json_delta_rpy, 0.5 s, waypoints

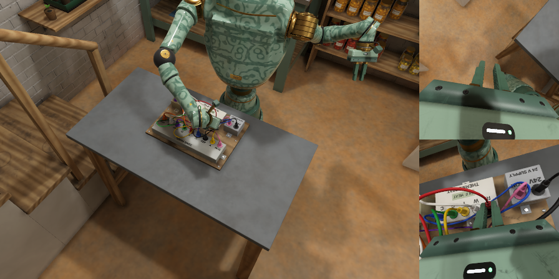R 376 -25 64, -66 11 -74, 17 99 -1, 11. L 59 533 239, 48 18 -86, 34 -94 0, 20. Base. Camera 1250 276 1195, -54 -20 -81, -35 94 0

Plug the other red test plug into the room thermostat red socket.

{"right": {"position": {"x": -0.8, "y": -0.3, "z": -13.2}, "rotation": {"roll": 0.0, "pitch": -0.2, "yaw": 0.0}, "grip": 0.00}, "left": {"position": {"x": 0.0, "y": 0.1, "z": 0.2}}}
